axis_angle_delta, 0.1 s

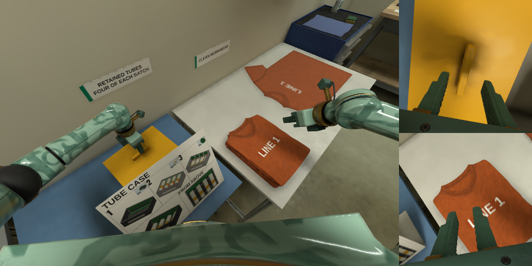R 442 -359 321, 57 13 -81, 20 -98 -2, 22. L 475 232 153, 1 -1 -100, -72 -70 0, 46. Base. Camera 90 -6 765, 58 -5 -81, -8 -100 0

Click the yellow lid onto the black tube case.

right position: 0.0 0.0 0.0
left position: 0.0 0.0 4.7; rotation: 0.06 1.00 -0.03 0.3
base: 0.0 0.0 0.0
